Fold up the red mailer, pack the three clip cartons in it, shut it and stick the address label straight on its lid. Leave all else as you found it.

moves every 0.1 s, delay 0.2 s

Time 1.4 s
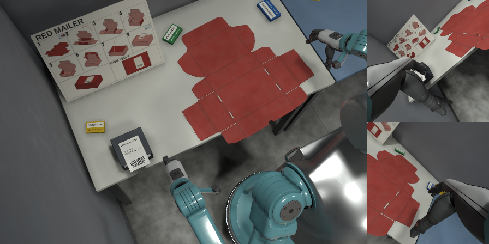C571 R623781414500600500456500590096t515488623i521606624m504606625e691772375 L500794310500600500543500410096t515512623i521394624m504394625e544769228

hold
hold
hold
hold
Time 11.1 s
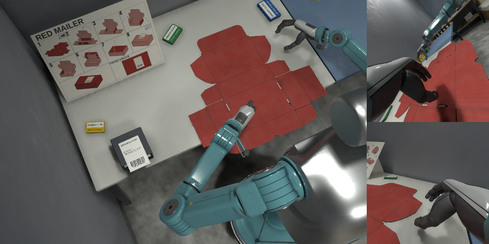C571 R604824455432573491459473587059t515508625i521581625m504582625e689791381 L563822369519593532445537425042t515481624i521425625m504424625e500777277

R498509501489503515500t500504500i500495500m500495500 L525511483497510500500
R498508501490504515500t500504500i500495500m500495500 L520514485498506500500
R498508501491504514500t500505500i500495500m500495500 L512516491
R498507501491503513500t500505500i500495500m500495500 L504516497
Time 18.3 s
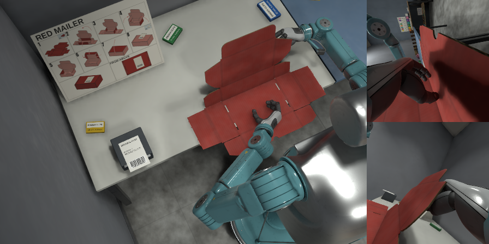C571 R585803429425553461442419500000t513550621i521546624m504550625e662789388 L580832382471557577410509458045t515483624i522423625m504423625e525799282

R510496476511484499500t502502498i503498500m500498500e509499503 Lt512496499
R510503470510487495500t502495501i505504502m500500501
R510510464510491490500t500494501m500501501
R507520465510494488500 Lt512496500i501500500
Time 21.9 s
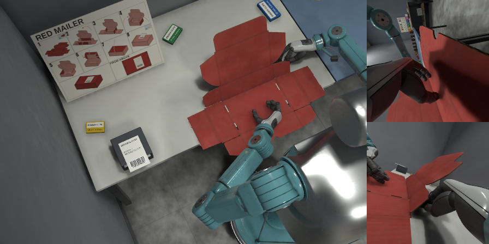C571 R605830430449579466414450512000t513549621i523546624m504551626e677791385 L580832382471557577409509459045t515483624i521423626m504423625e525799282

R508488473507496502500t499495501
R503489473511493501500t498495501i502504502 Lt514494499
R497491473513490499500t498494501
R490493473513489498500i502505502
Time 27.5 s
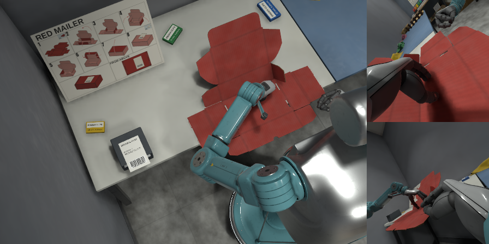C571 R637828381408502461464462585000t511543620i522548625m503551626e702798326 L580832394497600507426503433045t515484624i521424626m504423625e523792316

R511511486484506508500e494500484
R504523487487504505500e485506492 Li500499500
R495537486493502503500e477512507
R478533485 Lt501498501
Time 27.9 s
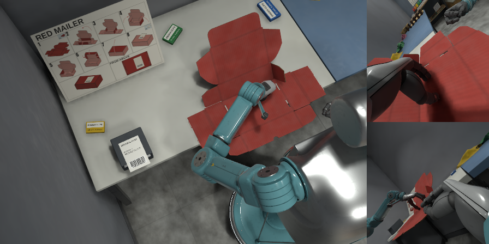C571 R642831375406484471474480595000t511543620i522548625m503551626e701797319 L580832394497600506426502432046t515485624i521424625m504423625e524792317

R461518483 Lt501497501
R452506482 Li500498500
R450501483
R454500484t499500501 Lt501497501
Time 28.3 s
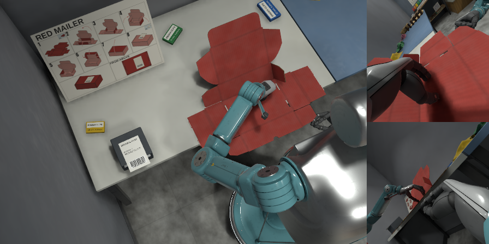C571 R631842368406480473476483595000t511543620i522548625m503551626e691802320 L580832394496600506426501432046t515485624i521424625m504423625e524792317

R458500485m501498499e482501490 Lt501497501
R464500488
R469500490t499500500 Lt501496500
R480500494m500498499e494500498
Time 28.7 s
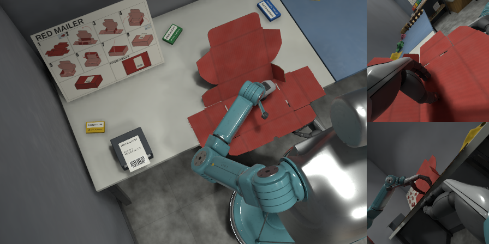C571 R612842361406481472476483595000t511543621i522548625m504551626e681803314 L580832394496600506426501432046t515484625i521423625m504423625e524792317

hold
R499501501
hold
Li500500501
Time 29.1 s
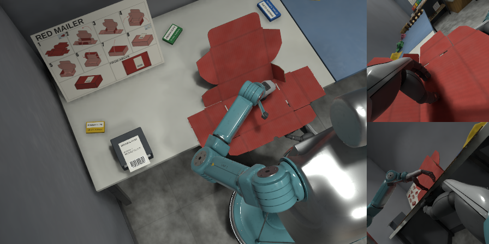C571 R605842359406481472476483595000t511543621i522548625m504551626e678803314 L580832394496600506426501432046t515484624i521423625m504423625e524792317

R501496500503501500500
R501490498508503499500
R501489498513505498500e505496492 Lt500495500
R501491499516505498500e506498497
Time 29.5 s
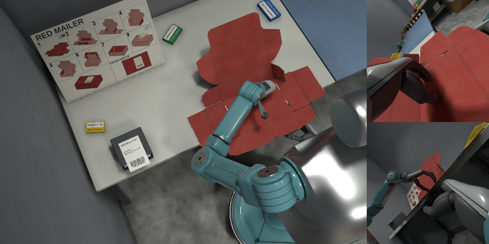C571 R605841359405482473476479595000t511543621i522548625m504551626e678803313 L580832394496600506426501432046t515484624i521423626m504423625e524792317

R500492502518505498500e503500500
R499492504519505498500
R497493505519504496500 Lt501494500i501500499
R497495505518503494500
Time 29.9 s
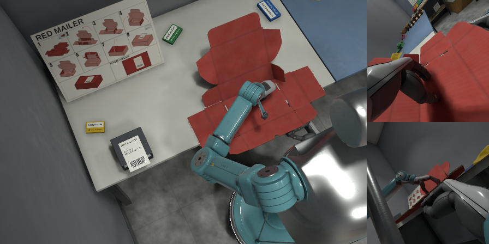C571 R606837359403492477483455588000t511543621i522548625m504551626e679802311 L580832394497600506426502432046t515484624i521423626m504423625e524792317

R497495505518503492500
R497494505518502491500
R496494505518501491500 Li499500500
R496495506518500490500e511498501
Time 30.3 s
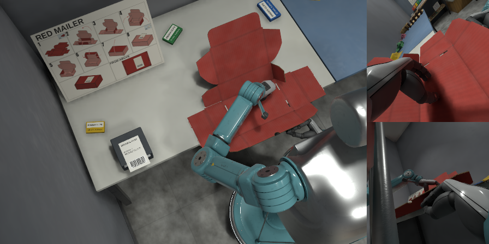C571 R605836360402505481482438576000t511543621i522548625m503550626e679802311 L580832394496600506426501432046t515484624i522423625m504423625e524792317

R496495506518499490500t499500500m500501500e517499506 Lt500494501
R495496507518498490500t499500499e519499509
R495497508517498489500e517500510 Li500501501
R495497509516497489500t499500499 Lt501494500
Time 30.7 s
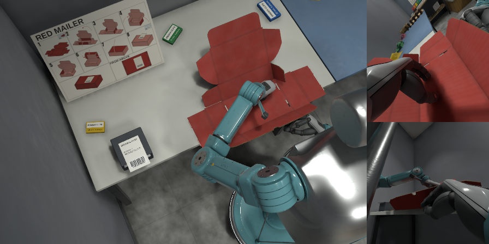C571 R604835362404523485472424559000t511542621i522548625m503550626e683801311 L580832394496600506426501432045t515483625i521423625m504423625e524792317

R494497509515496488500
R494497510515495488500t499500500
R494495511515494487500 Li500500499
R494492511514494487500
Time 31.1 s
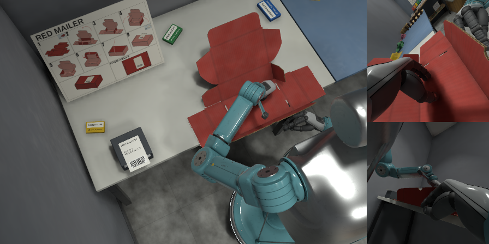C571 R602835365410541488457418539000t511542620i522548625m503549626e689801314 L580832394496600506426501432045t515483625i521423626m504423625e524792317

R493487512513493487500 Lt502494499
R493483513512492487500
R492480516511491487500
R491479518510490487500 Li500500501
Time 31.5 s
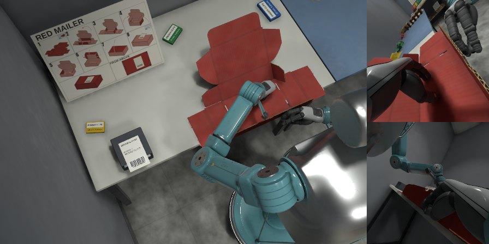C571 R600831369420559490440422517000t511542621i522548625m503550626e695800320 L580832394496600505426500432044t515483624i521424625m504423625e524792317

R490484521509490487500 Lt502495500i500499501
R490492521508491488500
R491498520507492490500
R493501517505494492500m499502501
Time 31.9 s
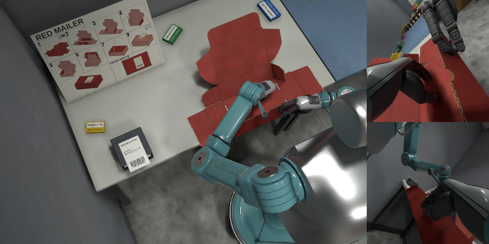C571 R597824375434574489426433496000t511541621i522548625m504549625e701800338 L580832394496600506426501432044t515483624i521424625m504423625e524792317

R498502508501499498500
R504502497496505504500 Li500498500
R508505488492509509500
R510511484491511511500m500499500
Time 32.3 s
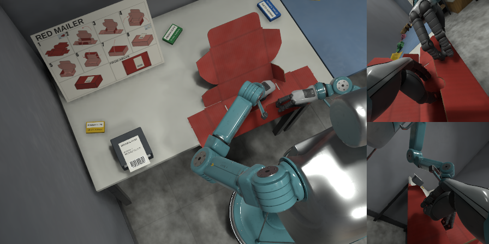C571 R596823378439579490422438488000t510542621i522548625m503551626e700800348 L580832394496600506426501433044t515483624i521424625m504423625e524792317

R510517484489511512500
R509520487488511512500
R509522489487510512500 Li500497501
R509522491487509512500m501499499
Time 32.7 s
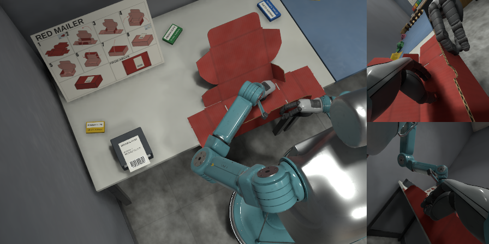C571 R599827371426566489433426507000t510542621i522547625m503551626e701800333 L580832394496600506426501432044t515483624i521424625m504423625e524792317

R516514496488508511500
R526502501488506510500t500501500
R528496504490504508500
R524496504492502506500
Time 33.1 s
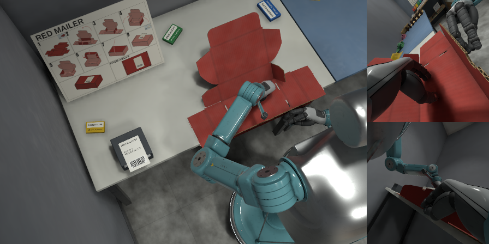C571 R606832368413548489451418531000t510542621i522547625m503551626e696799317 L580832394497600506426502433044t515483624i521424626m504423625e524792317

R515497503495501504500t499501500m500498499 Lt501495501
Li501496500
R500500501499500500500
R499501501
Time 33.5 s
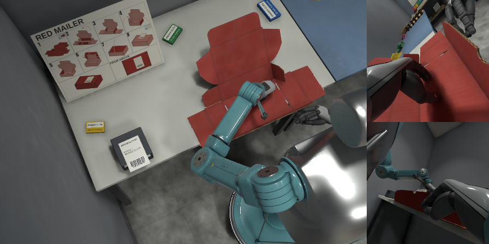C571 R613830369410542488457418538000t510542621i522548625m503551626e698798316 L580832394497600506426502433044t515483624i521424626m504423625e524792317

Li500499500
hold
Li499500500
Li499501500
hold
Lt502495500i500502500
Lt502495499
hold
R500500502501499499500 L497511498t502495499i500502499
R503500504504497497500 L493501496i500503500
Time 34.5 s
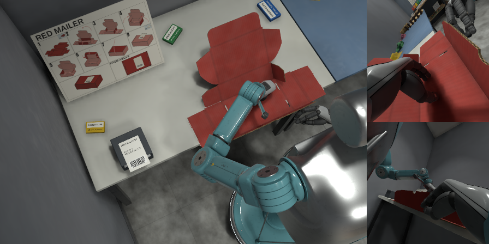C571 R613830369410542488457418538000t510542621i522548625m503551626e698798316 L580832394496600506426501432046t515483625i521421626m504423625e524792317

R507499507508494495500 L487493493
R510499507511491493500 L476491489t501499500i500503500
R511499507513490492500e519495524 L468494486t499503501i499500500
R511499507513489492500 L468498486t498504501i500499500
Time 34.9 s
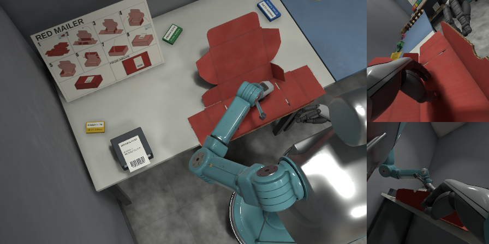C571 R614830370412546487452418531000t510542621i522548625m503551626e701798318 L577831393496600506426501432040t517479624i521424625m504423625e522792316

R511499507513489492500 L474501489
R512499507513490492500 L486509494t499502500
R511499507513490492500 L496515498
R511499507513490492500 L500516499
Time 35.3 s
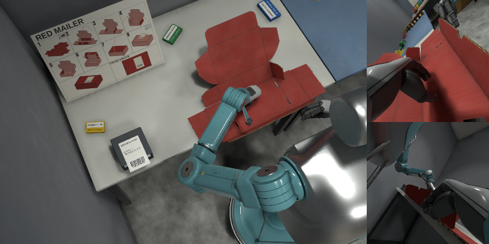C571 R620830373421559484439421507000t510542621i522548625m503551626e708796328 L565830387497600506426502432044t515482625i521424625m504423625e513788307

R511499506513490492500 L500515499
R510500506512490492500
R508500506510491493500
R507499506508493495500 Lt501498500
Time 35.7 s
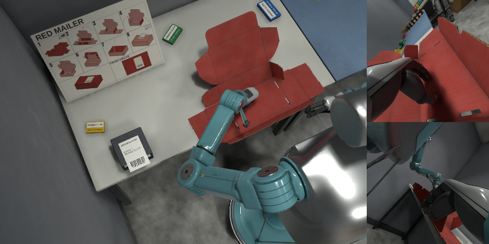C571 R625830376431571486431430483000t510542621i522548625m503551626e714793336 L564832387497600507426502432046t515485624i521424625m504423625e513789307

R504498507507494496500
R499496515504495498500 Lt501497500
R494494523501496499500
R489493528498497498500 Lt501496501
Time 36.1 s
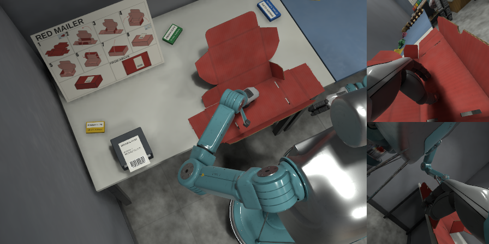C571 R628830378439578488428439466000t510542621i522548625m503551626e717790342 L564832387496600506426502432047t515485624i521424625m504423625e513789307

R485492529497497496500
R479492526498498494500
R474493521498499492500 Lt501496501
R470494515498499491500
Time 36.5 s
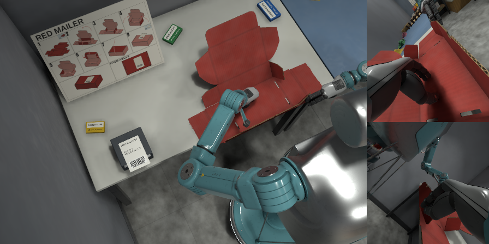C571 R625827388442580484429441463000t510542621i522548625m503551626e712792354 L564832387496600506426501432046t515484624i521423625m504423625e513789307

R467496509499500491500
R466499501500502491500 Lt501495500
R467501493500503492500
R470503487501502494500
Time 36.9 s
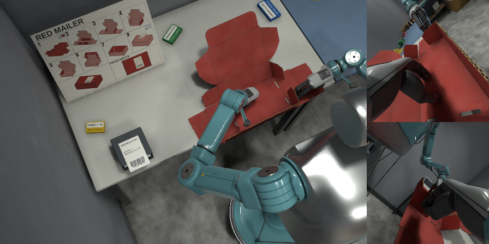C571 R613825394453586481422449463000t510542621i522548625m503551626e703793366 L564832387496600506426501432046t515484625i521423625m504423625e513789307

R474506483501502496500
R480508479
R486508476 Lt501495500
R492507478
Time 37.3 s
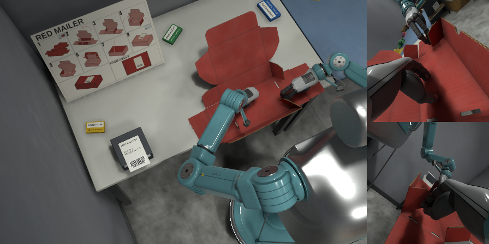C571 R600826388461591484416457465000t510542621i522547624m503551626e695797367 L564832387496600506426501432046t515484625i521423625m504423625e513789307

R496505486
R500500503 Lt501494500
R504496519
R511493528
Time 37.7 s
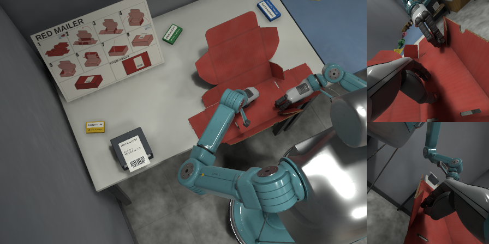C571 R597828381461590484416457465000t510542621i522547625m503551626e695798364 L564832387496600506426501432046t515484624i521423625m504423625e513789307

R518492528500499500500
R526493525499498503500
R525496518499498505500
R515499510
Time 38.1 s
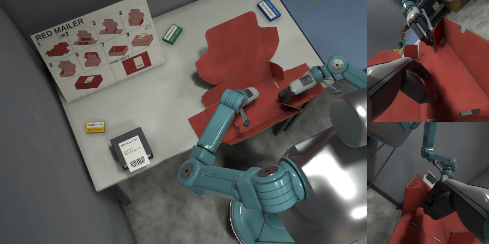C571 R602826390461590484417457465000t510542621i522547625m503551626e697795368 L564832387496600506426501432046t515484624i521423625m504423625e513789307

Li499501500
R500501501
Lt502493500
R505501502499500500500t499500500i500501500m500499499
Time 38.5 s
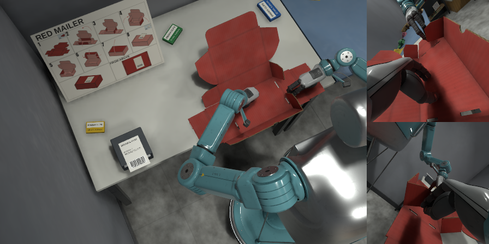C571 R608824394457588482419453464000t510542621i522547625m503551626e700793369 L564832387496600506426501432046t515484624i521423625m504423625e513789307

R519500507498502501500t499492501i501509502m499508500
R530500511496505501500t499478502i501521503m499520502
R527500507493510502500t501473502i500531502m500525501
R517501502491514503500t502479501i499522499m501517499 Li501501501
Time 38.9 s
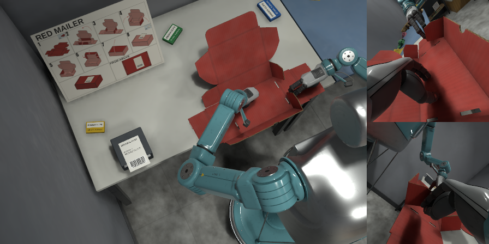C571 R612824395456588482419452465000t510541621i522549625m503553626e703793368 L564832387496600506426501432045t515483624i521423625m504423625e513789307

R511500498490516504500t503489500i499513498m502511498
R511500498489516504500m501505499
R511500498489516504500t502499501 Li500501500
R511500498489516504500t502500501
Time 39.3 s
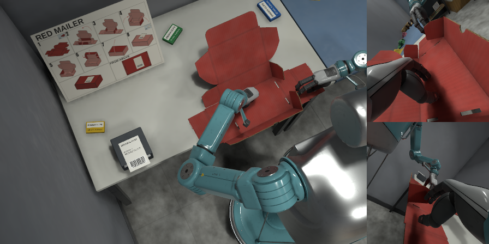C571 R621824396449584480417446487047t511515623i522577626m503576626e711791360 L564832387496600506426501432045t516484625i521423626m504423625e513789307

R511500498489516504500
R511500498490516504500 Lt501493499i500500499
R511500498490516504500t501500500 Lt501492499
R511500497489516504500
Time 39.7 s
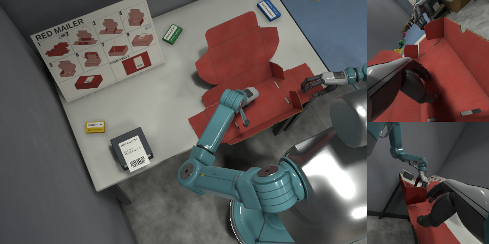C571 R625823395439577481421441515050t513514624i522579626m504579625e715791348 L564832387496600506426501432045t516484625i521424626m504423625e513789307

R510500497489515504500
R510500498489515504500t501500501i499500500
R511500498489516504500 Lt500493500i500502500
R511501497489516504500t501500500e503494472
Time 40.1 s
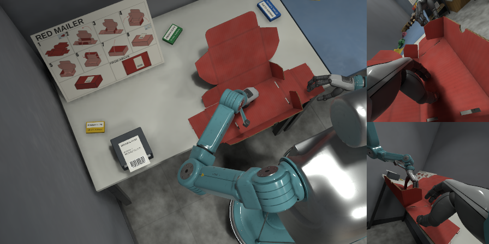C571 R630823394431570484431441542050t514514624i522579626m504579625e717790335 L564832387496600506426501432045t515483624i521422625m504423625e513789307

R510502496489515505500
R509503495488513506500
R508504494487512507500
R507506493486512507500
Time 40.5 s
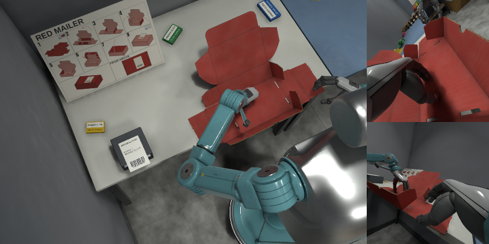C571 R634822392423563490447446565050t515514624i521579625m504579625e718788324 L564832387496600506426501432046t515484624i521423625m504423625e513789307

R508506493486512508500 Li501502501
R508506493487512508500 Lt500492501
R507506493487511508500
R507506493486511508500 L500515498500500499500
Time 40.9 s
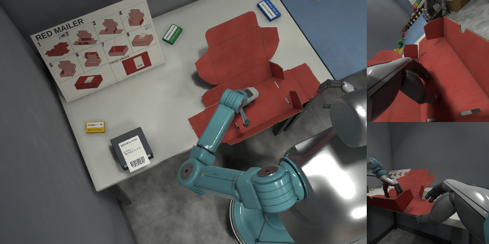C571 R638824389415553494466455583050t515514624i521579625m504579625e715787313 L564832387496600506426501432046t515484624i521423625m504423625e513789307

R508506493486512508500
R508506492486512508500 Lt500492499
R507506492487511508500
R507506493487511507500
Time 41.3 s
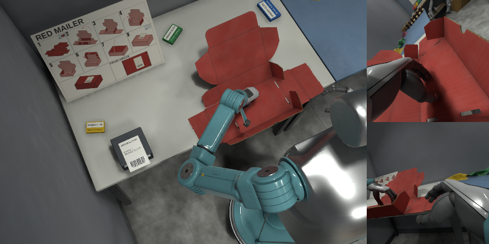C571 R641825386409541499486470594050t515514624i521579625m504579625e710785304 L564832387496600506427501432045t515483625i521424626m504423625e513789307

R507505493487511507500 Li500501500
R506505493488510507500 Lt501492499i500500499
R505505495490509506500e496493489
R504504496492507504500e498494492
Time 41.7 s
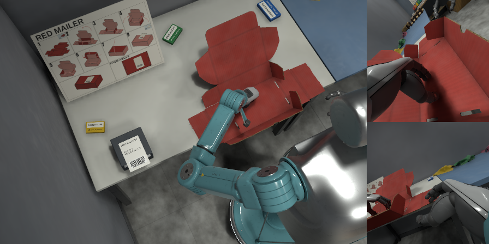C571 R644827382405531508504488599050t515514624i521579625m504579625e706782296 L564832387496600506427501432045t515484625i521424626m504423625e513789307

R502502498495504502500 Lt501492499
hold
L500514499
hold
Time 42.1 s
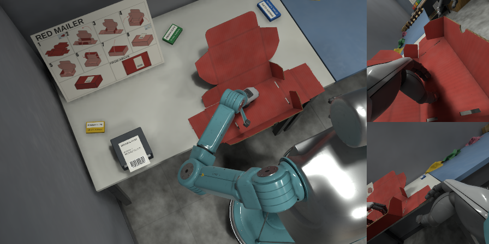C571 R646828380405526514515500599050t515514624i521579625m504579625e705780292 L564832387496600506427501432045t515483624i521423625m504423625e513789307

R499504502
R499513502
R498523503 Lt501492500
R496531505 Li500501501
R494532509500499500500
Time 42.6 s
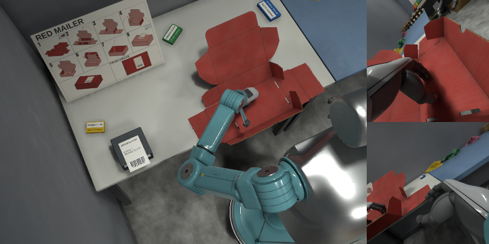C571 R646831381405526514515500599050t515514624i521579625m504579625e704781293 L564832387496600506427501432045t515483624i521423625m504423625e513789307

R491525516
R488515522
R488507524e500512520 Lt501491500i499500500
R491500520e505507516
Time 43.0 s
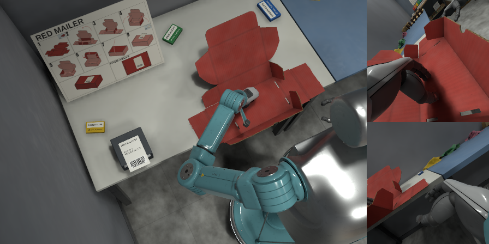C571 R643842384404525514514500599050t515514624i521579625m504579625e697790298 L564832387496600506427501432045t515484624i521424626m504423625e513789307

R497488512e511498506
R501476506500499500500e517490499
R501467503502496499500e524486500
R499465504505493499500e526487507
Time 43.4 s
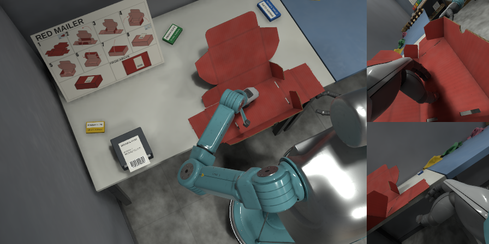C571 R640842392404526514514500599050t515514624i521579625m504579625e699793305 L564832387496600506427501432045t515483625i521424626m504423625e513789307

R495469506508489500500
R492476509510486500500i501501500
R490481510512485500500 Lt502492499
R489484510513486500500 Li501500500
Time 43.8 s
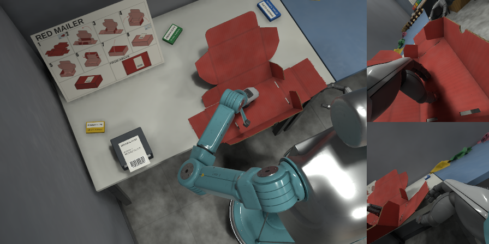C571 R640828393404526506504494600050t515514624i520579625m504579625e709788307 L564832387496600506426501432045t515483625i521423625m504423625e513789307

R489487509513487500500
R489490509514487500500
R489491509514487500500
R488492508514487500500
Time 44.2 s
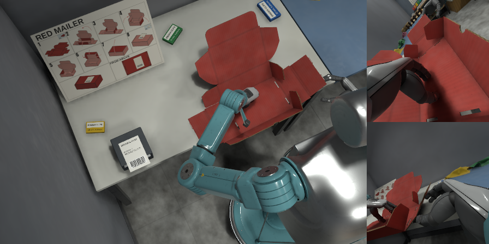C571 R636821396404527491484476596050t515514624i521579625m504579625e712790317 L564832387496600506426501432045t515483624i521423625m504423625e513789307

R487492508513488501500
R487493508513488501500
R486494508514488501500i500502500 Li499500500
R486496509515489502500
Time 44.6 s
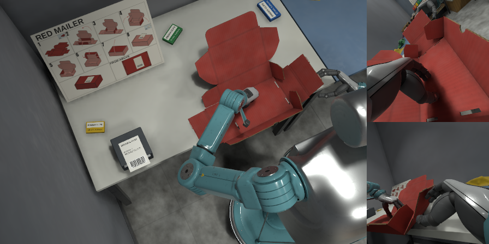C571 R631817399407530479467457584050t515514624i521579625m504579625e710794328 L564832387496600506427501432045t515483624i522423625m504423625e513789307

R485496509515490502500
R484497508515490502500e489507528 Lt502491500
R484497509515489503500
R484498509515489503500
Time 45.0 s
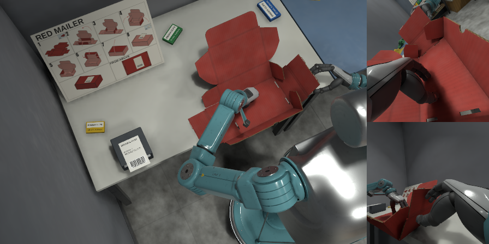C571 R626815401410533471456439566050t515514624i521579625m504579625e705798339 L564832387496600506427501432045t515483624i521423625m504423625e513789307

R483498508515489503500
R483499507515490503500
R482499507515490503500
R482500506515490503500 Lt502492500
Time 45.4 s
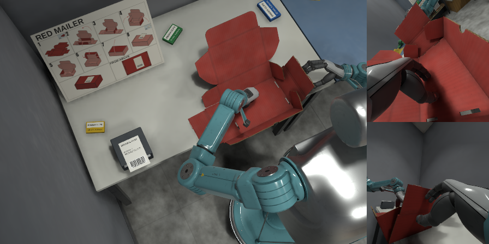C571 R619814404414537465450425543051t515514624i521580625m504579625e699800351 L564832387496600506426501432045t515483624i521423625m504423625e513789307

R481500506515490503500
R481501506515491504500i500500499
R481502506515491504500i500500499
R480502505515491503500i500500501
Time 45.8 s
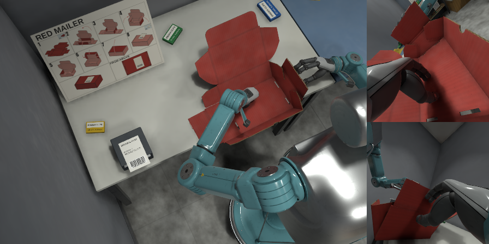C571 R612813406417541461450415517051t515514624i521580625m504579625e690801362 L564832387496600506426501432045t515483625i521423625m504423625e513789307

R478503504515492502500i500500501 Li501500500
R478504503513493502500
R482504502510494502500
R487504501508496501500 Lt502492499
